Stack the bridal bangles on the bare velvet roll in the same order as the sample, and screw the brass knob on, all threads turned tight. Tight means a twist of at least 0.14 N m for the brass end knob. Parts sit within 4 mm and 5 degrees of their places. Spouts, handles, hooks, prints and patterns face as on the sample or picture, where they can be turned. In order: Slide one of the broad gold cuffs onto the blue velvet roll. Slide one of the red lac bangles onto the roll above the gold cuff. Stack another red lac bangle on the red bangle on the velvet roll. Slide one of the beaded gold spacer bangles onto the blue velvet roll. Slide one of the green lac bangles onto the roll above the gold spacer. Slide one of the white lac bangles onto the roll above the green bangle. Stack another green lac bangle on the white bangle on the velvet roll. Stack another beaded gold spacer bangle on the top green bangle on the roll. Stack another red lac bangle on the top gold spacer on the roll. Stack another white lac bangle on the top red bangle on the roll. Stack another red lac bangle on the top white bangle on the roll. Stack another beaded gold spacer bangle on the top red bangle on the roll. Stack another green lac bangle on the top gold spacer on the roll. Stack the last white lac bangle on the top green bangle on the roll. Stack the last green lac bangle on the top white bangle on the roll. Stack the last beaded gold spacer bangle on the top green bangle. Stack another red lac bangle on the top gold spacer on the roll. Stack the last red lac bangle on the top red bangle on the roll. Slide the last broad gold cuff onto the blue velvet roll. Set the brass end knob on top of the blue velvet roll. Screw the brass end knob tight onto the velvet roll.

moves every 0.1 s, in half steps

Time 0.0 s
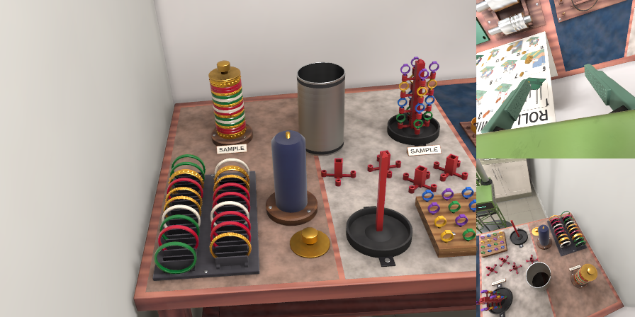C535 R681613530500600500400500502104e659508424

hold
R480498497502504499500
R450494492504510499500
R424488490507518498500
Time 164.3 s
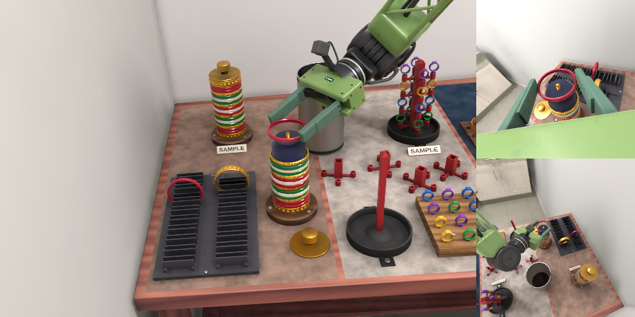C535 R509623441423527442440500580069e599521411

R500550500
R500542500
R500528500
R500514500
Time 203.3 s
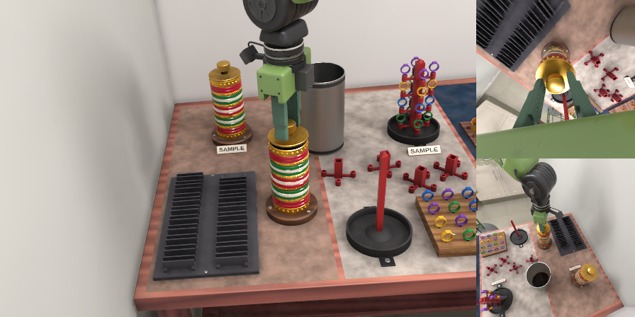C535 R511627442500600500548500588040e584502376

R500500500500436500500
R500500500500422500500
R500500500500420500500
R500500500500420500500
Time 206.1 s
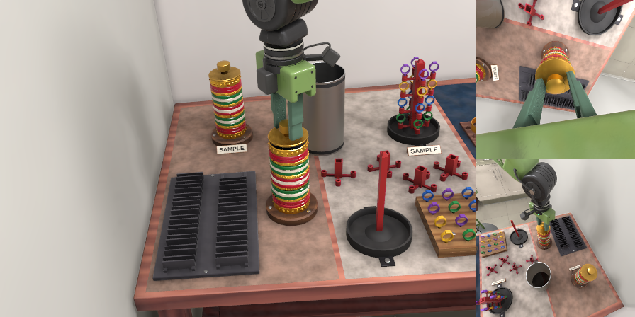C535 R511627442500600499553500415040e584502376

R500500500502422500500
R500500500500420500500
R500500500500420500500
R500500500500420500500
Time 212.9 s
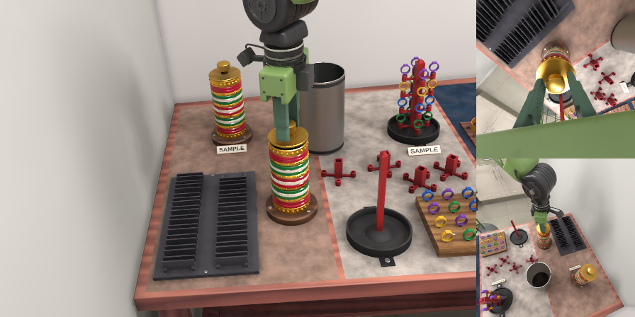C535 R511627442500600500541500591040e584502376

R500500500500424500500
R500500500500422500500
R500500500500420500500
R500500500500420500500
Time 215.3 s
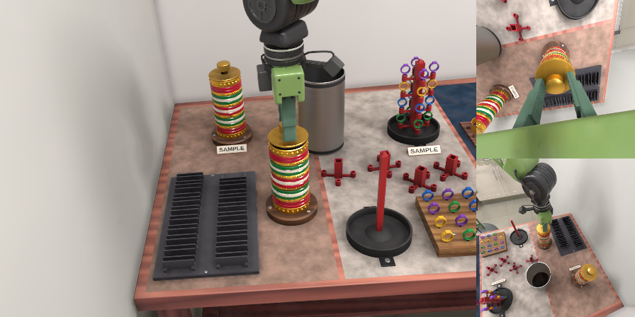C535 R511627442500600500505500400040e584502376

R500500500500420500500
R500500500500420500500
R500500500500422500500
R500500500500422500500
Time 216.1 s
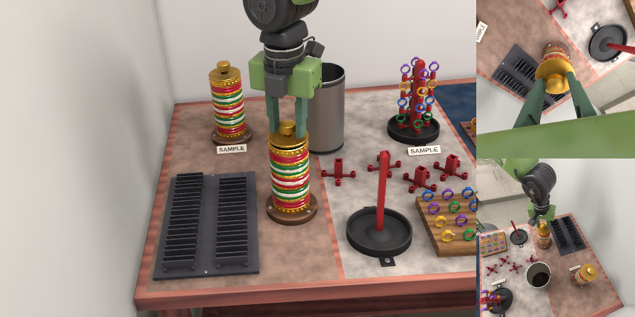C535 R511627442500600500587500450040e584502376

R500500500500500500500
hold
R500500500500500500476
hold
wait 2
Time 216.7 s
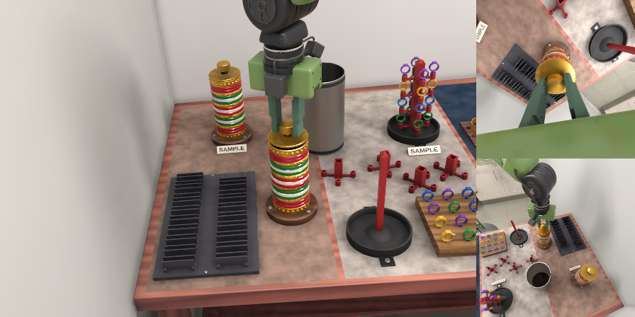C535 R511627442500600500587500450029e584502376

hold
hold
R500500500500502500500
R500500500498524500500
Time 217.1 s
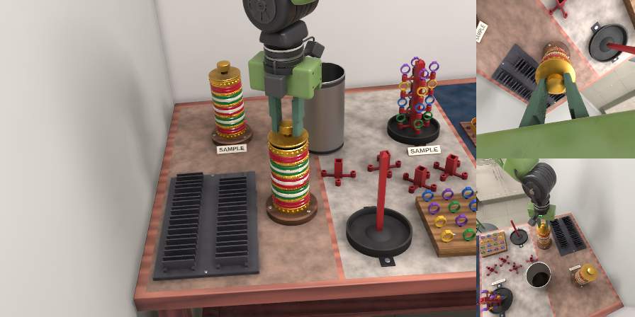C535 R511627442500600500587500450029e584502376

R500500500498556500500
R500500500500576500500
R500500500500580500500
R502500500500578500500
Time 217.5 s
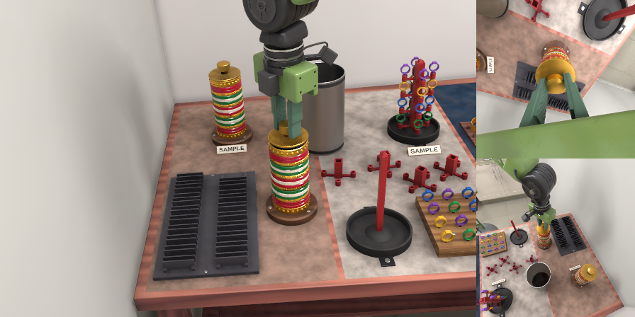C535 R511627442500600500551500414029e584502376

R502500500500578500500
R500500500500580500500
R500500498500580500500
R500500498500580500500
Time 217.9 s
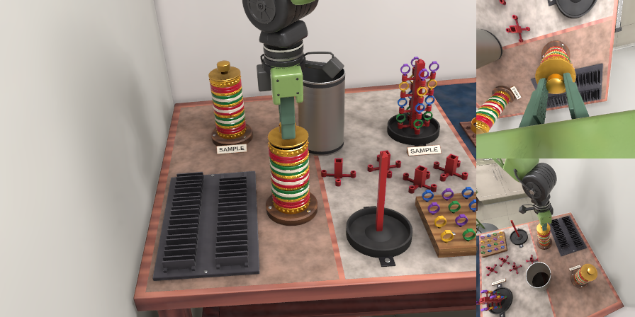C535 R511627443500600500493500400029e584502376

R502500499498580500500
R502500499500578500500
R500500498500578500500
R500500498498580500500
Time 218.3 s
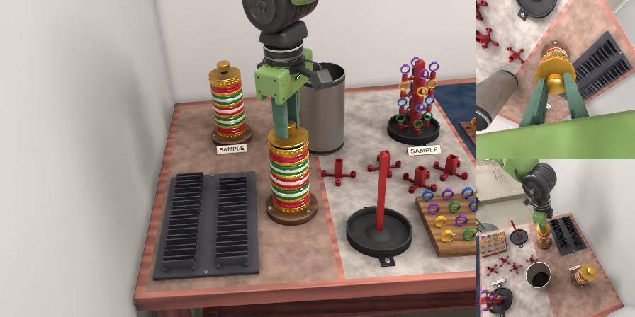C535 R511627443500600500438500422029e583502376

R500500498498580500500
R500500498500580500500
R500500498500580502500
R500500498500578502500
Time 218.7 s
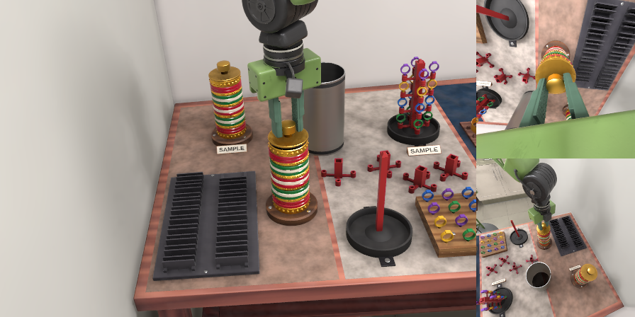C535 R511627443500600500404500472029e583502376

R500500498500578500500
R500500498500580502500
R500500498500580502500
R500500498500580502500
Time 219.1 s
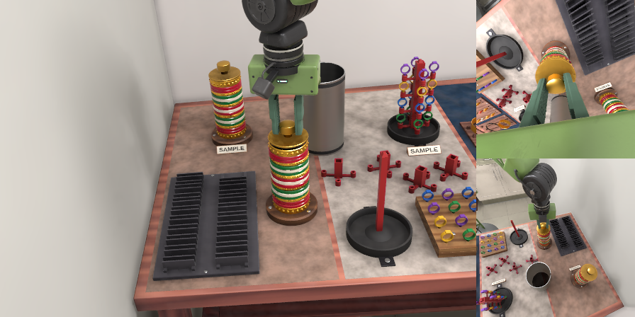C535 R511627443500600500403500524029e583502376

R500500498500580502500
R500500498500578502500
R500500498500578502500
R500500498500580502500
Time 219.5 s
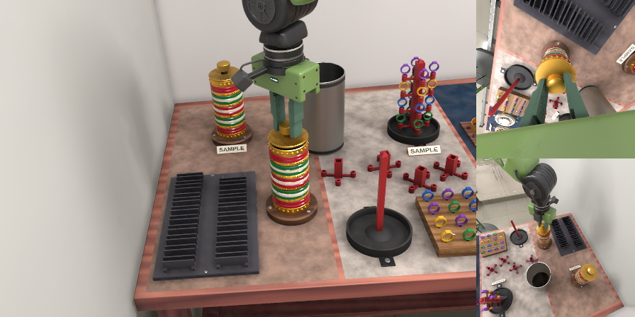C535 R511627443500600500433500575029e583502376

R500500498500580500500
R500500498500578500500
R500500500500568500500
R500500500500552500500
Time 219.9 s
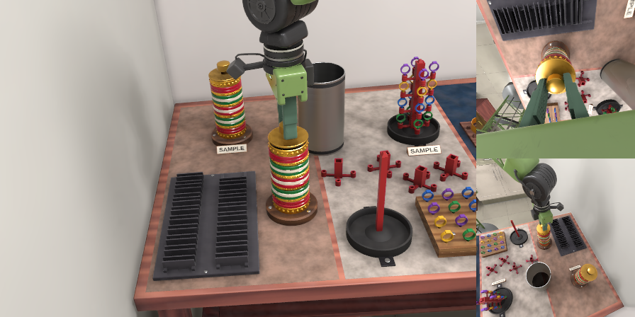C535 R511627442500600500492500600029e583502377

R500500500500544500500
R500500500500542500500
R500500500500542500500
R500500500500542500500
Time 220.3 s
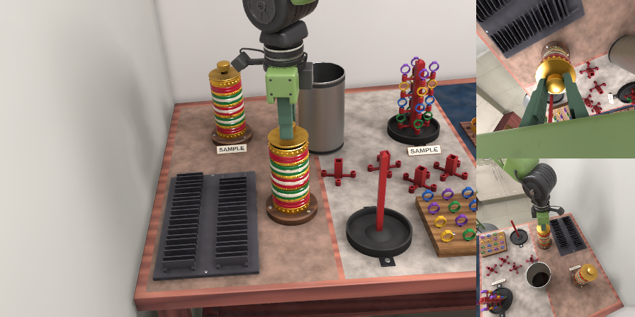C535 R511627442500600500523500597029e584502376

R500500500500532500500
hold
hold
R500500500500504500540
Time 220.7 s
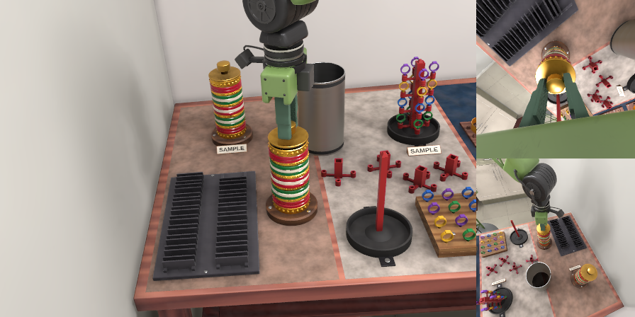C535 R511627442500600500535500594029e584502376

R500500500500504500540
R500500500500502500540
R500500500500500500532
hold
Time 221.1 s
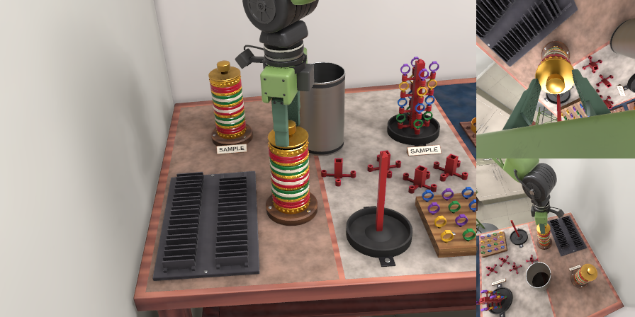C535 R511627442500600500536500593059e584502376

hold
R500500500
R500484500
R500458500
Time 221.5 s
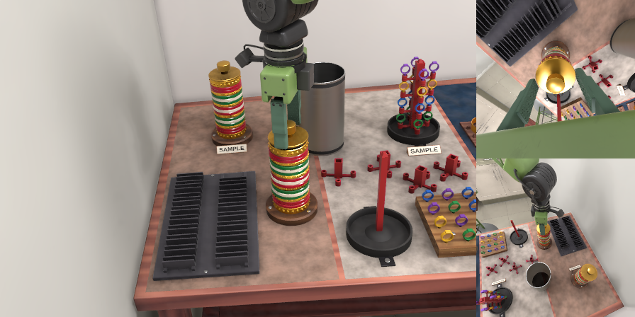C535 R511626442500600500536500593070e584502376

R500432490
R500414475
R499410454
R499418436
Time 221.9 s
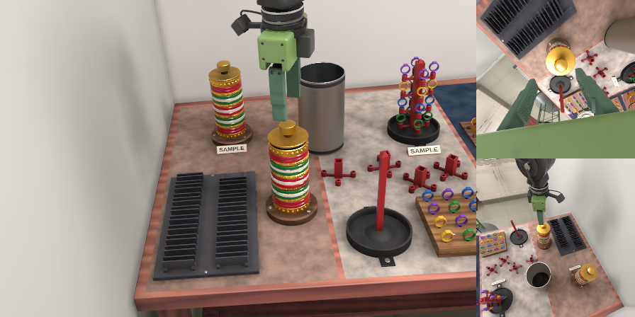C535 R511609437500600500536500593070e589494369

R498438434
R499458444
R500478465
R499492485
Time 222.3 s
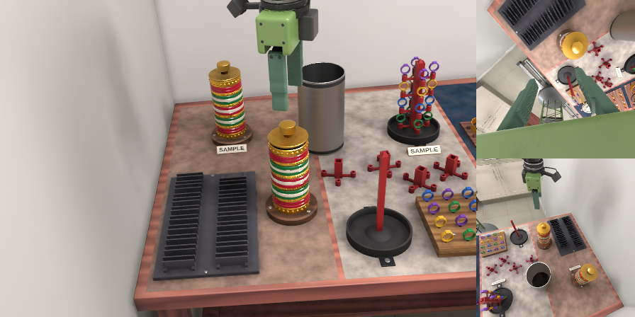C535 R511598425500600500536500593070e593487359

hold
hold
hold
R500500500
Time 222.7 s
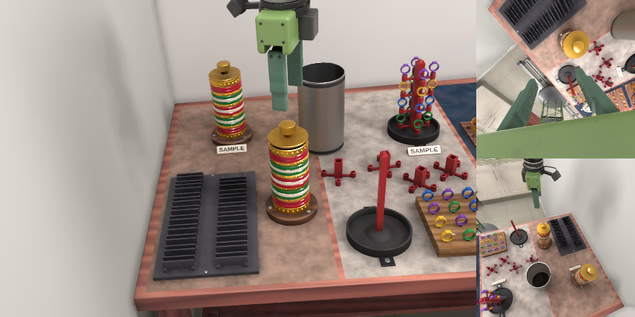C535 R511598425500600500536500593070e593487359

hold
hold
hold
hold
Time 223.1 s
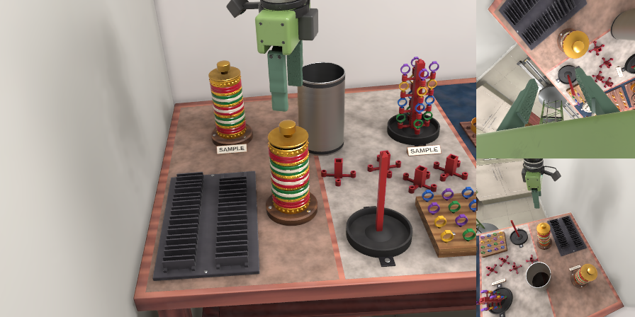C535 R511598425500600500536500593070e593487359

hold
hold
hold
hold
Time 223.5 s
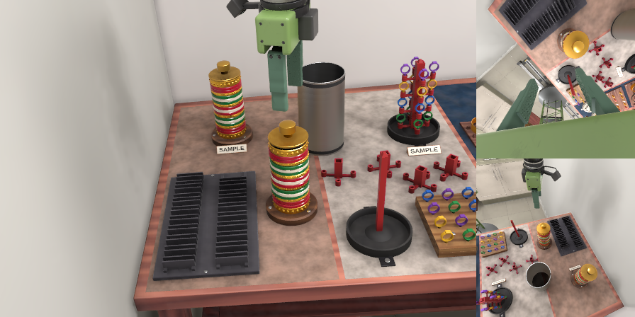C535 R511598425500600500536500593070e593487359

done
